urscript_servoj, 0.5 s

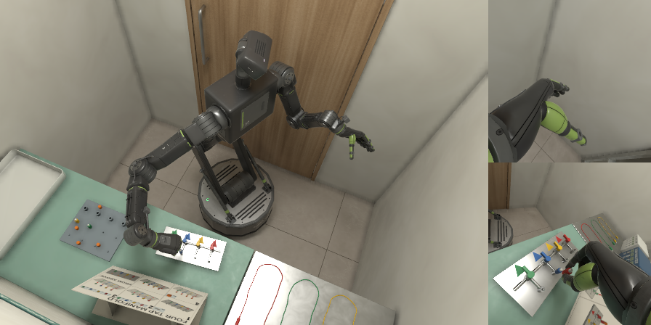R joints -35 67 56 76 104 -96 -75, 279 -603 119, 1 1 -100, 66 75 1, 1, tips 15 35 124, 16 59 125, 7 45 63, -10 42 56, -22 42 50. L joints 15 13 -3 130 -13 -87 98, 522 278 184, 82 -29 -49, -29 -95 9, 96, tips 15 12 123, 21 -106 124, 4 -106 125, -13 -107 122, -28 -104 102. Torso joints 470. Base. Camera 757 -723 1542, -35 36 -86, 68 73 3
servoj([-0.6036, 1.1768, 0.9818, 1.3261, 1.8206, -1.6684, -1.3118]) # right
rq_move(252) # right
set_thumb([0.015, 0.035, 0.124]) # right
set_index([0.016, 0.059, 0.125]) # right
set_middle([0.007, 0.045, 0.063]) # right
set_ring([-0.010, 0.042, 0.056]) # right
set_little([-0.022, 0.042, 0.050]) # right
servoj([0.2621, 0.2201, -0.0459, 2.2734, -0.2212, -1.5137, 1.7082]) # left
rq_move(0) # left
set_thumb([0.015, 0.012, 0.123]) # left
set_index([0.021, -0.106, 0.124]) # left
set_middle([0.004, -0.106, 0.125]) # left
set_ring([-0.013, -0.107, 0.122]) # left
set_little([-0.028, -0.104, 0.102]) # left
set_torso([0.470])
set_base([0.000, 0.000, 0.0000])

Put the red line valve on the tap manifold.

servoj([-0.6896, 1.6871, 0.3701, 1.1837, 2.4800, -1.3617, -1.7153]) # right
rq_move(255) # right
set_thumb([0.016, 0.051, 0.118]) # right
set_index([0.018, 0.043, 0.119]) # right
set_middle([0.006, 0.045, 0.063]) # right
set_ring([-0.011, 0.042, 0.056]) # right
servoj([0.2623, 0.2207, -0.0446, 2.2733, -0.2191, -1.5135, 1.7077]) # left
